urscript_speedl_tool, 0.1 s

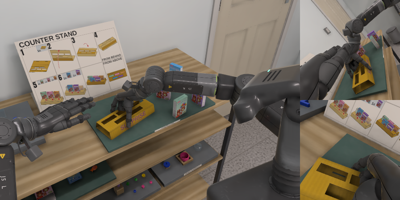R -112 661 756, -23 93 -30, -69 6 72, 57, tips 15 -3 126, 15 95 126, 6 45 63, -10 42 56, -22 42 51. L -222 548 565, 30 87 38, -54 49 -68, 30, tips 55 -104 75, 27 -143 97, 4 -153 102, -17 -142 101, -39 -121 88. Base. Camera 697, 0 60 80, 100 0 0

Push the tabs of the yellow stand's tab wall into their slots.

speedl(in_tool([0.002, -0.006, -0.006, -0.16, 0.04, -0.07]), a=5) # right
rq_move(144) # right
set_thumb([0.000, 0.000, 0.000]) # right
set_index([0.000, 0.000, 0.000]) # right
set_middle([0.000, 0.000, 0.000]) # right
set_ring([0.000, 0.000, 0.000]) # right
set_little([0.000, 0.000, 0.000]) # right
speedl(in_tool([0.000, 0.000, 0.000, 0.00, 0.00, 0.00]), a=5) # left
rq_move(176) # left
set_thumb([0.000, 0.000, 0.000]) # left
set_index([0.000, 0.000, 0.000]) # left
set_middle([0.000, 0.000, 0.000]) # left
set_ring([0.000, 0.000, 0.000]) # left
set_little([0.002, 0.013, 0.013]) # left
set_base([0.000, 0.000, 0.00])
